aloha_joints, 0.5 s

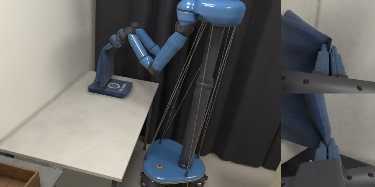R joints -10 24 110 -2 -84 -88, 677 -118 408, 76 10 -64, 64 9 77, 7. L joints -19 22 113 -20 -88 -71, 647 101 408, 76 10 -64, 64 9 77, 7. Torso joints 812. Base. Camera -84 1723 945, 22 -86 -45, -95 -30 10
[-0.332, 0.383, 1.972, -0.348, -1.537, -1.245, 0.07, -0.173, 0.414, 1.922, -0.034, -1.462, -1.542, 0.08, 0.812, 0.000, 0.000, 0.000]

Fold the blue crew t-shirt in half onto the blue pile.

[-0.331, 0.382, 1.975, -0.347, -1.537, -1.244, 0.06, -0.175, 0.413, 1.924, -0.036, -1.462, -1.544, 0.05, 0.812, 0.000, 0.000, 0.000]
